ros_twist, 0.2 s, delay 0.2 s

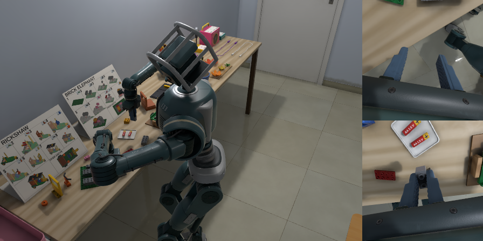R 324 -294 145, 0 0 -100, -43 -90 0, 15. L 379 123 128, 0 2 -100, -97 -26 0, 50. Base. Camera 36 1194 1194, 1 -81 -59, -100 0 -2

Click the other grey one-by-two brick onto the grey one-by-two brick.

right_twist: {linear: {x: 0.149, y: 0.182, z: -0.050}, angular: {x: 0.01, y: 0.00, z: 0.51}}
right_gripper: {position: 0.000}
left_twist: {linear: {x: 0.000, y: 0.000, z: 0.000}, angular: {x: 0.00, y: 0.00, z: 0.00}}
left_gripper: {position: 0.050}
cmd_vel: {linear: {x: 0.000, y: 0.000}, angular: {z: 0.00}}
